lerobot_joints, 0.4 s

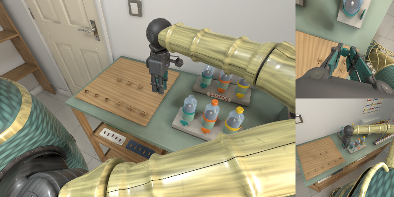R joints 122 49 72 126 111 84 -25, 561 -143 176, 0 0 -100, -99 -15 0, 21. Torso joints 560. Camera 120 -429 627, 56 45 -70, 59 -81 -5
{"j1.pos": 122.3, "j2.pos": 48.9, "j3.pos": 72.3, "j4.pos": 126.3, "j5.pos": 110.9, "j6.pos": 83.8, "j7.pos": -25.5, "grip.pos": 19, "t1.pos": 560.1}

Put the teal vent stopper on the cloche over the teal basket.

{"j1.pos": 124.5, "j2.pos": 57.3, "j3.pos": 71.6, "j4.pos": 122.6, "j5.pos": 110.7, "j6.pos": 90.1, "j7.pos": -36.3, "grip.pos": 15, "t1.pos": 560.2}
